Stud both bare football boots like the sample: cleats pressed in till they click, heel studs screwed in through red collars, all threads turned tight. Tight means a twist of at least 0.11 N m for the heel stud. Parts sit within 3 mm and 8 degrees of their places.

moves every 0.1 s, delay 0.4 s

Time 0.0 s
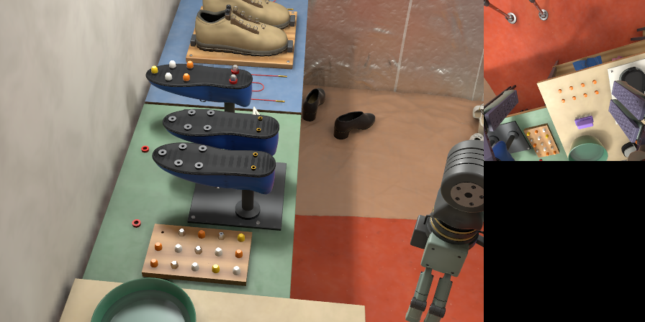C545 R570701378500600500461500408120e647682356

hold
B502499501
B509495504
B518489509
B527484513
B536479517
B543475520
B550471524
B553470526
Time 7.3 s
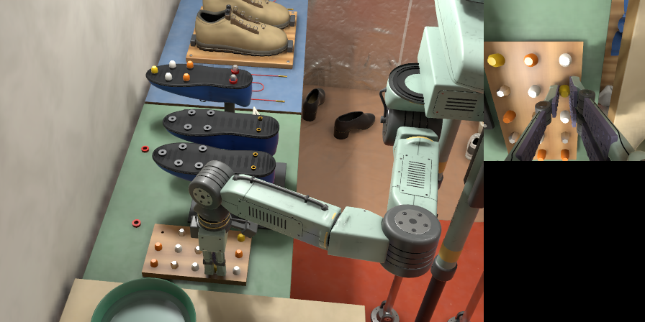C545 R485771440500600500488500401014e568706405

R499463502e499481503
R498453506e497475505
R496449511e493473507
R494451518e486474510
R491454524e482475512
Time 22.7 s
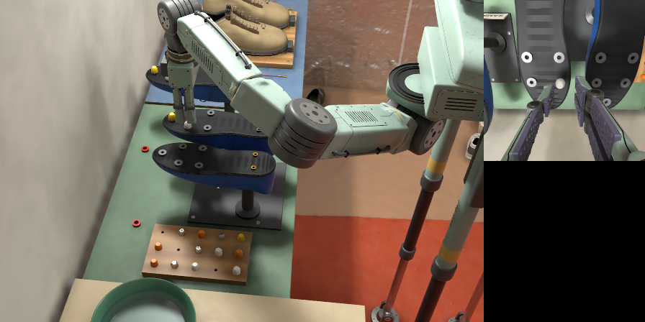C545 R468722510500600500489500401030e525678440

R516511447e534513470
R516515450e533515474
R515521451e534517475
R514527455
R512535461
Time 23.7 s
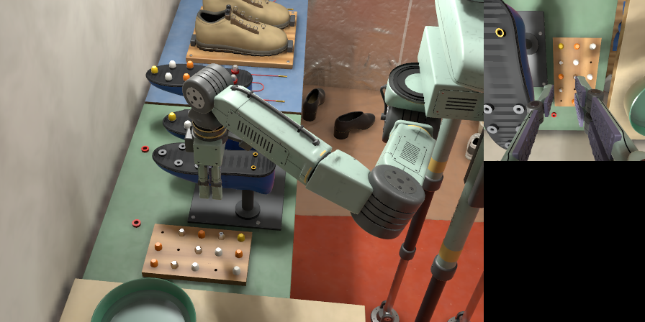C545 R484732458500600501489501401030e559691411

R500536500
R500525501
R500513500
R500505500
hold
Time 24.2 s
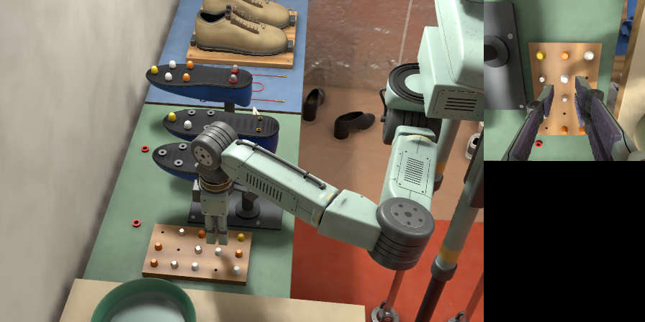C545 R486758451500600500489500401030e564705406

hold
R500506500
R499512500e499503500
R499513500e499504500
R500509500e500502500
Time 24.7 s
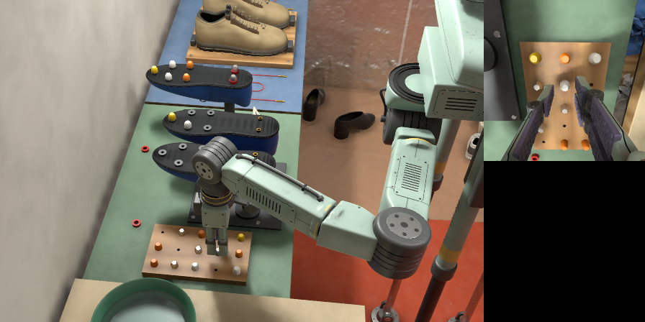C545 R486765451500600500489500401030e564709405

R501506500
R500503499
hold
hold
R500500500500500500470
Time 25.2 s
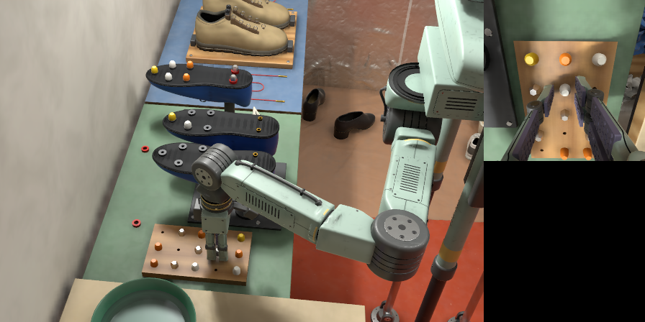C545 R486770451500600500489500401030e564710405

hold
hold
hold
hold
hold
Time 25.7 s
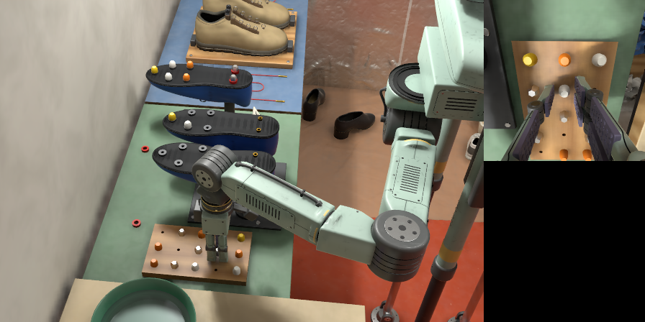C545 R486771451500600500489500401026e564711405

hold
hold
R500499500
R500495501
R500487501
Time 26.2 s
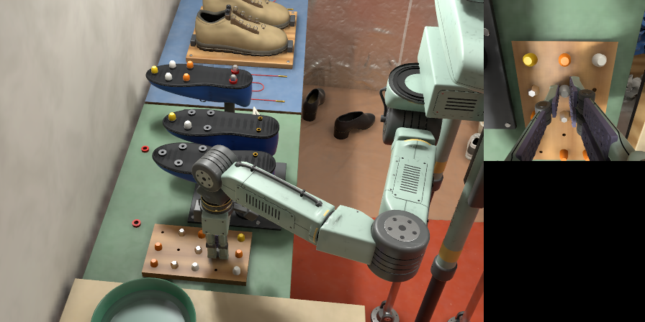C545 R486771451500600500489500401014e564711405

R500475500
R500463499
R500454500e500475503
R500447500e498471505
R499445501e497472506
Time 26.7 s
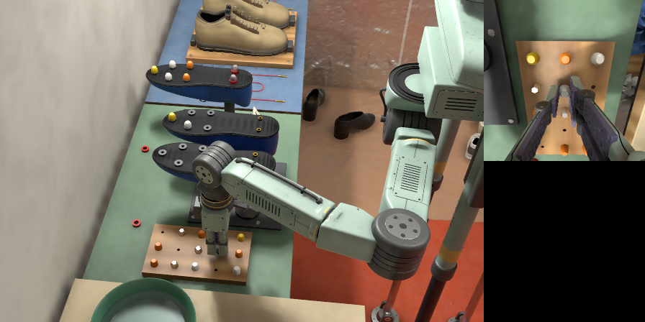C545 R486767451500600500489500401014e564710405

R499447504e495474507
R497453515e489474510
R493460527e480476514
R490468539e473479517
R489477547e470480520
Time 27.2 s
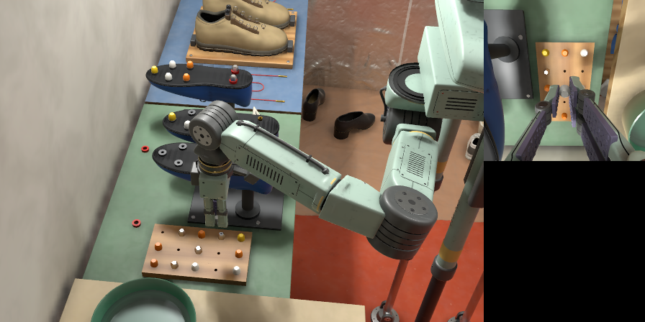C545 R486741452500600500489500401014e564697407

R488484551e468482522
R488489552e467486524
R487493554e466488526
R487496553e467490528
R487498553e468491529
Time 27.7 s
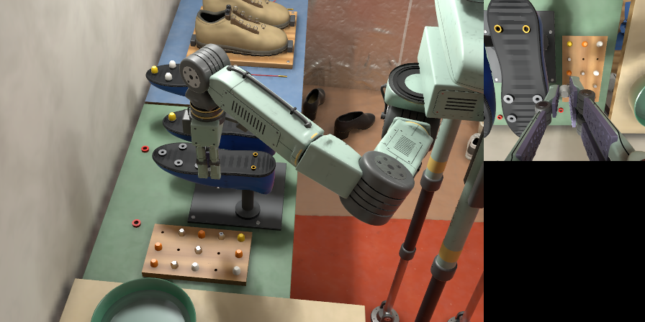C545 R482723470500600500489500401014e553685415

R488499553e469493531
R488499553e469494534
R488500552e471496536
R488501548e475496535
R490502541
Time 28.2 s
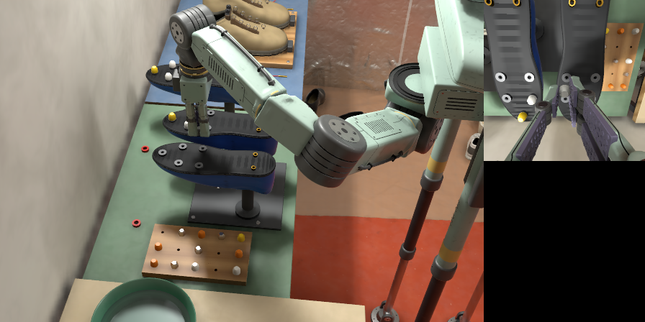C545 R476721495500600500489500401014e535678430

R493504528
R497506515e489509509
R499505506
hold
hold
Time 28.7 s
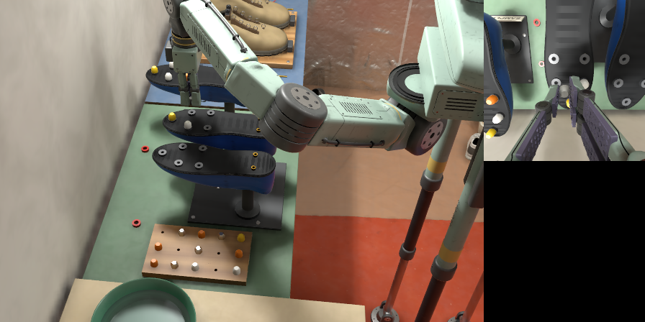C545 R470721521501600500489500401014e521676448

hold
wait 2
R500508500
R500516500
R500518500
R500514499
